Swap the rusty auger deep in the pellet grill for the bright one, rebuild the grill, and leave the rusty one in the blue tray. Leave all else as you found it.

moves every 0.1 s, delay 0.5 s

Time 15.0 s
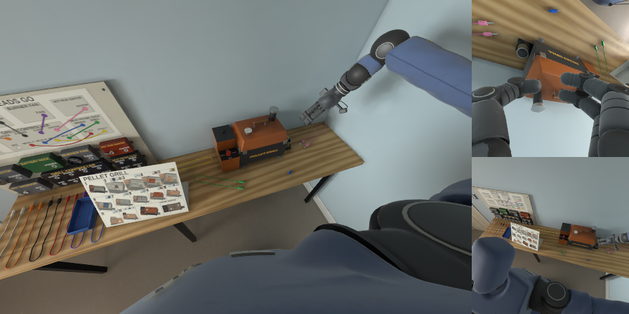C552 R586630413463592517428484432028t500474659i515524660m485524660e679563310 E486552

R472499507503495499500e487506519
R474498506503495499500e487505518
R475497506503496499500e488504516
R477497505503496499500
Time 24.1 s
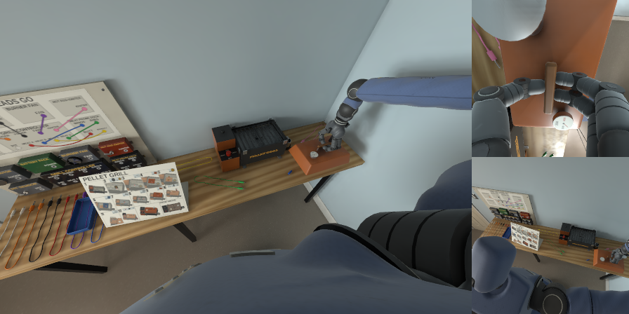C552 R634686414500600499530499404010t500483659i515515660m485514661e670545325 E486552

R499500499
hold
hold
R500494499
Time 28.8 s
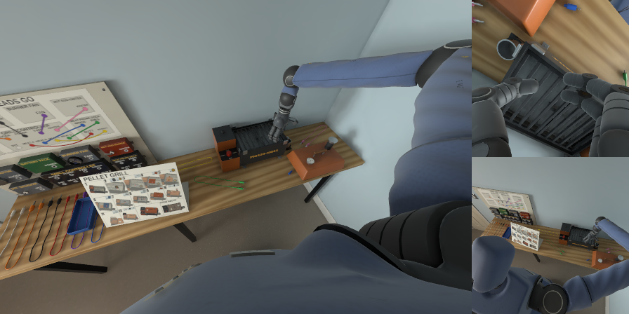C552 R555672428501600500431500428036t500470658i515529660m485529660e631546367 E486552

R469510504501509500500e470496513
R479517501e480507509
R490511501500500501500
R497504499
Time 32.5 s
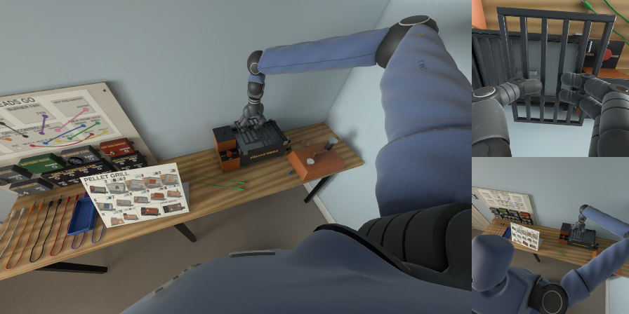C552 R524656422500600501405500470028t500475659i515526660m485525660e615534375 E486552

R525521457e532522480
R521533466e522527486
R517545476
R509552486
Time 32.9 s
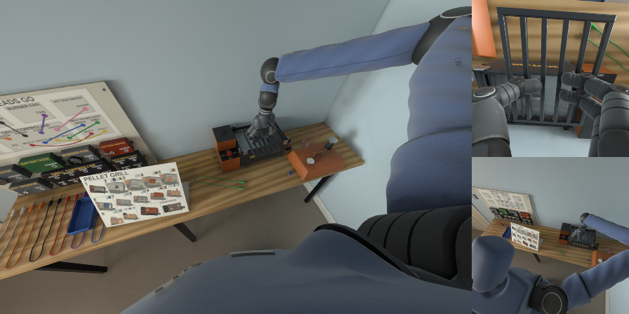C552 R535659400500600501405500470028t500475659i515526660m485525660e630534366 E486552

R504555493e498530503
R501556496
R499554498e491530506
R499547499e492525505
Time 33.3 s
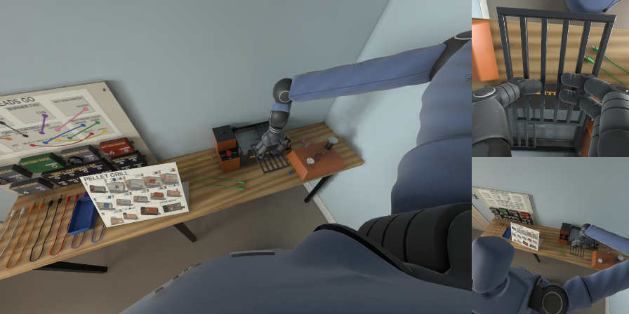C552 R545675386500600501405500470028t500475659i515526660m485526660e639545361 E486552

R499539499e491523504
R499529498e494519502
R499520499e498514500
R499513500e498509500
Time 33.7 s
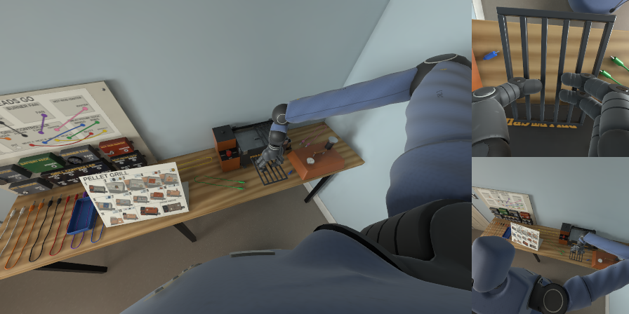C552 R546700384500600500405500470028t500475659i515526660m485526660e636558363 E486552

R499508499e499506500
Re501503499
R499498499500501500500
hold
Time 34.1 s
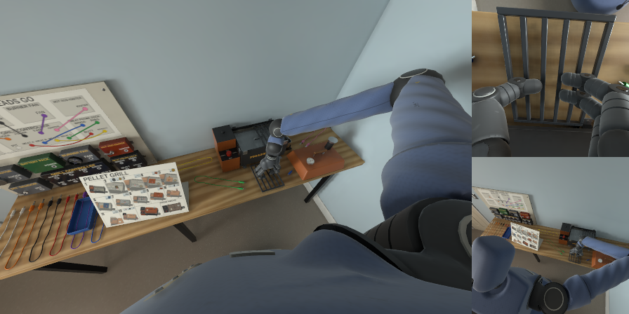C552 R547715384500600500405500470028t500475659i515526660m485526660e632566365 E486552

hold
R499498499t500513492i500490496m500490495
Rt500502499i500498500m500498500
Rt500499500i500501500m500501500
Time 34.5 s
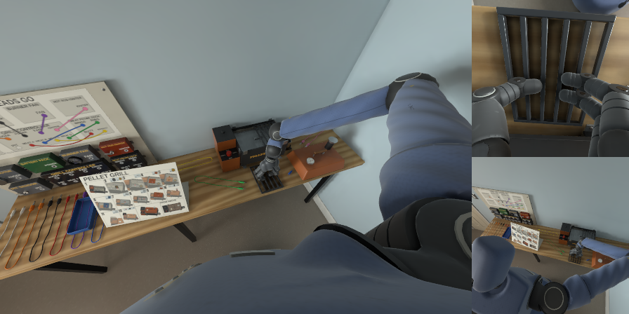C552 R547718384500600500404500470028t500475659i515526660m485526660e632568365 E486552

Rt500497500i500503500m500503500
hold
Rt500496500i500501500m500502500
hold
hold
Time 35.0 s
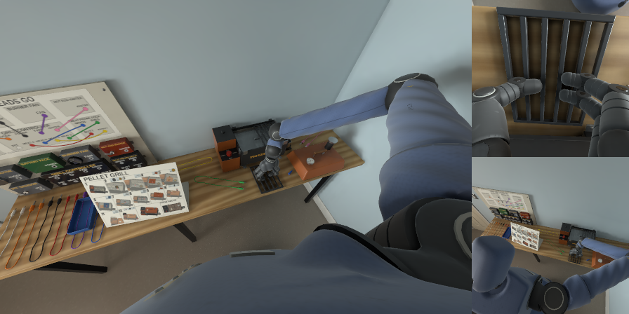C552 R547719384500600500404500471028t500475659i515526660m485526660e632568365 E486552

R500491499t500498500i500501500m500501500
R500474499
R500457501e513477494
R502445505e513471493
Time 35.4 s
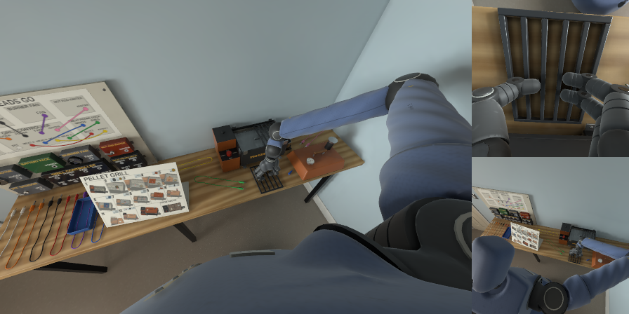C552 R547718384500600500404500471033t500472659i515528660m485528660e632568365 E486552

R505442512e514468492
R509447523e513472492
R512455535
R511465545
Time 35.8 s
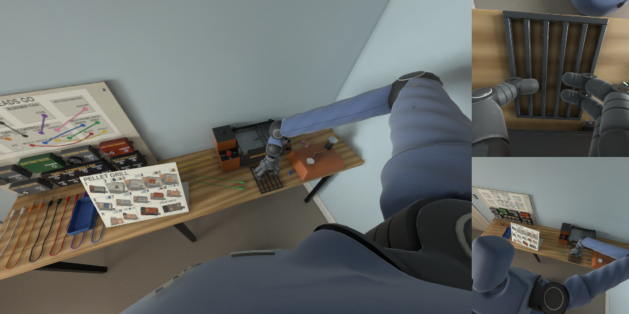C552 R547711384500600500404500471036t500470659i515528660m485529660e635562364 E486552

R509471552e495483504
R506476555e488486509
R502478556e482490513
R500481557e477491516
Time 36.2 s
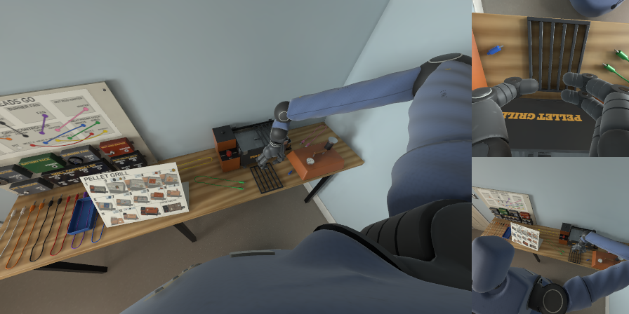C552 R550688392499600501404500471037t500470659i515529660m485529660e640551361 E486552

R499485555
R499491551
R499500542
R499510528
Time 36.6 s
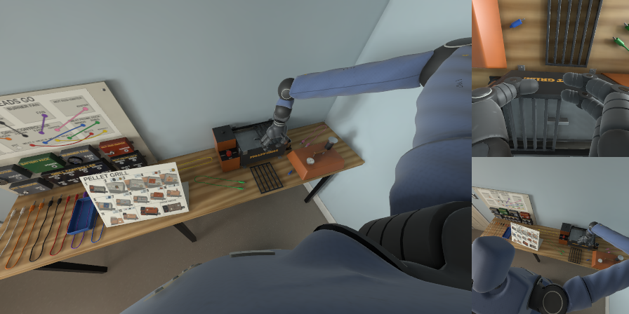C552 R553677412499600500404499471037t500470659i515529660m485529660e637545362 E486552

R499513514
R499508503
hold
hold
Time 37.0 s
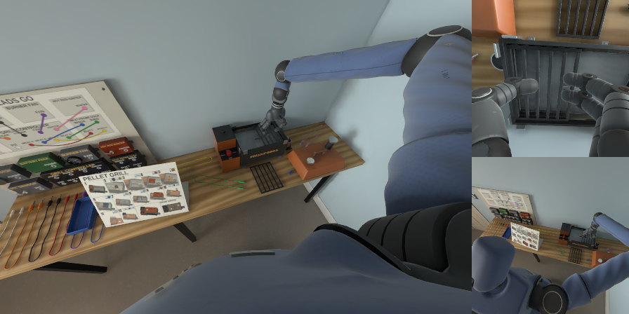C552 R554671439500600499404499471037t500470659i515529660m485529660e624542371 E486552

hold
R500509499501499500500e497505502
R500519499e496511503
R499519499e496513503
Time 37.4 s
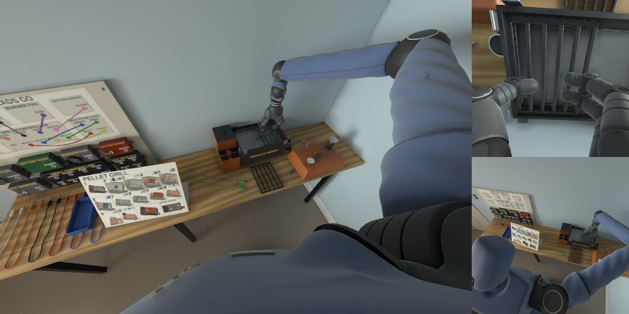C552 R554675445500600500404500471037t500470659i515529660m485529660e622544372 E486552

R499513498e495508503
R500506498e496505502
Rt500500501e499504501
Rt500504499i500497499m500497499
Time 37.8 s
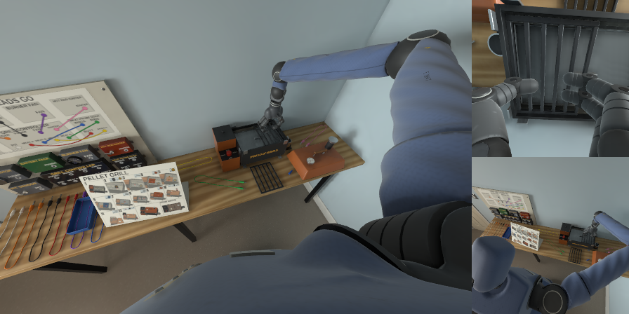C552 R554677445500600501405500470037t500470659i515529660m485529660e621545373 E486552

Rt500508498i500494498m500494498
Rt500511496i500491497m500491497
Rt500511496i500491497m500491497
Rt500517492i500486494m500487494
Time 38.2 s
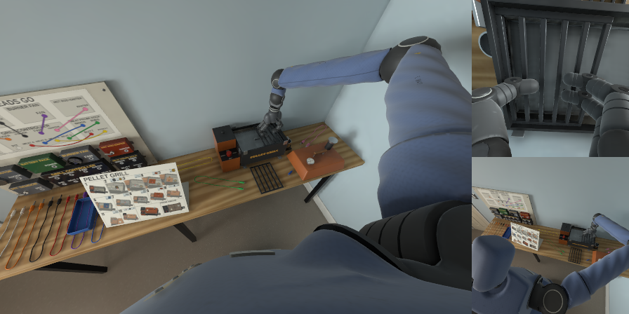C552 R554684445500600501405500470036t500470658i515528660m485529660e620548373 E486552

Rt500518491i500485494m500485494
Rt500520490i500483493m500484493
Rm500483493
hold
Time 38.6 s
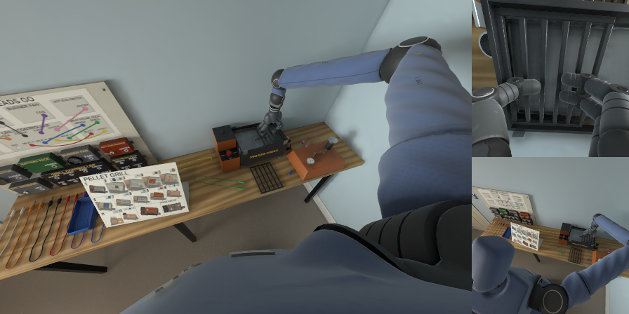C552 R555684445500600501405501470029t500474657i515525659m485525659e620548373 E486552

hold
R498495498
R499489498
R499478499
R499467498
R499452494
R500444488e510476492
R499449472e517477487
R499463457e523485483
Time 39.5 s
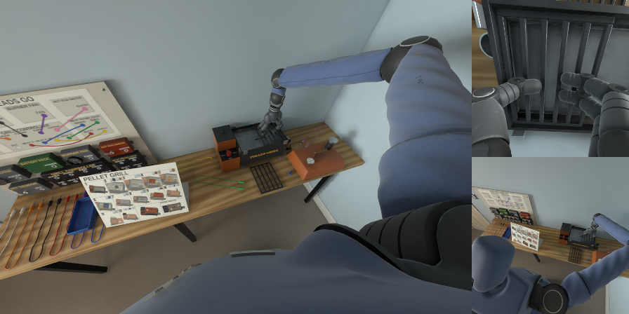C552 R555682445500600501405500470028t500475659i515525660m485525660e622546372 E486552

R501481447t500520487e525495482
R500497442e524504483
R498507440e522507484
R496510440e518508486
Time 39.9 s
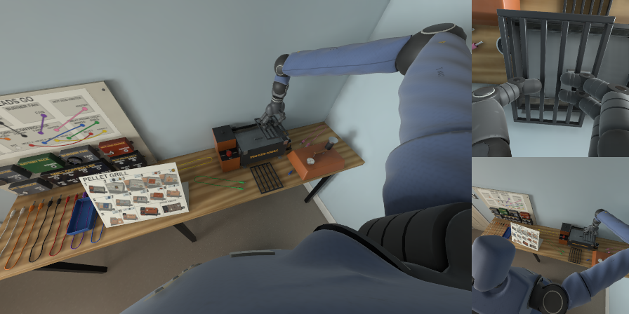C552 R554662441500600501405500470028t500474659i515525660m485525660e628536367 E486552

R492512441e515510489
R489516444e509512494
R486526450e502517500
R486537461e496522505
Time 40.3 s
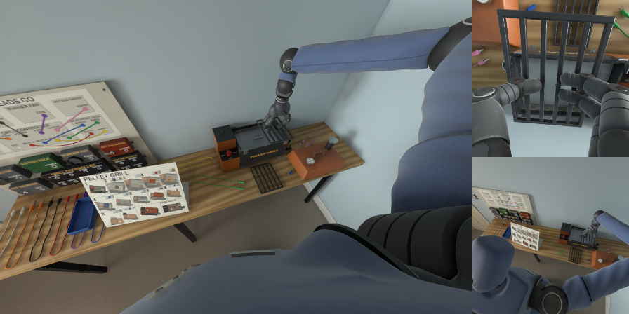C552 R554657418500600502405500470028t500475659i515525660m485525660e639536359 E486552

R490547474e492526508
R493552485e491529509
R497556492e492529507
R499556496
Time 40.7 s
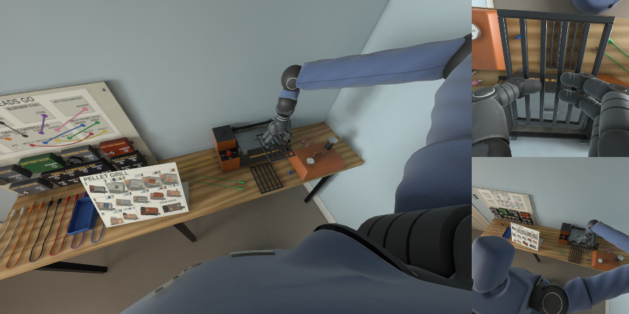C552 R550665394500600502405501470028t500475659i515525660m485525660e643541357 E486552

R499550498
R499544499e493525504
R499532500e494518503
R500523500e497514501
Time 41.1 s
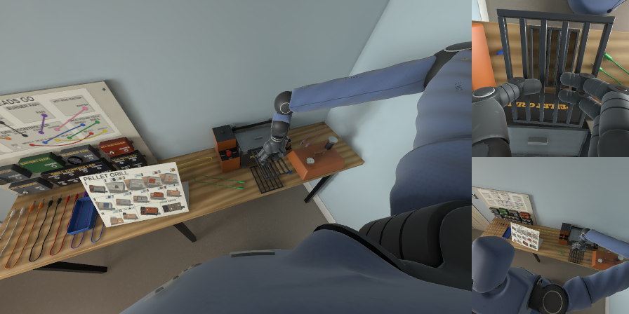C552 R547684385500600501405501470028t500475659i515525660m485525660e639549361 E486552

R500515499e498510500
R500509499e498507500
R500503499
R499499499
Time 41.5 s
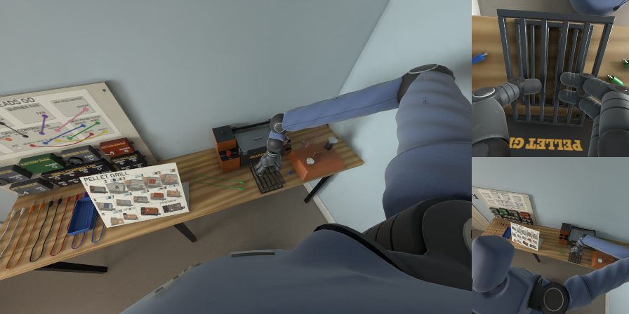C552 R546708383500600500405500470028t500475659i515525660m485525660e634562364 E486552

hold
hold
R499499499t500516490i500487494m500488494
Rt500506497i500496498m500496498
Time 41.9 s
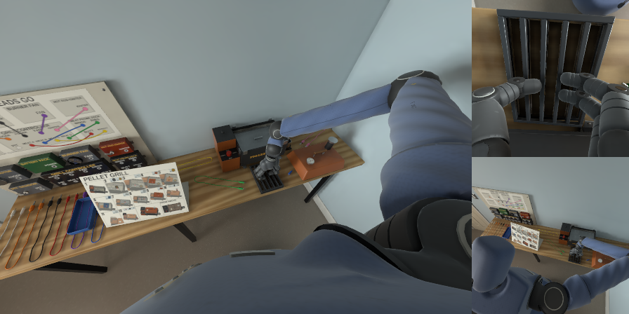C552 R547717384500600501405501470028t500475659i515525660m485525660e632566365 E486552

Rt500499500i500501500m500501500
Rt500497500i500502500m500502500
Rt500496500i500504500m500504500
Rt500496500i500502500m500502500
hold
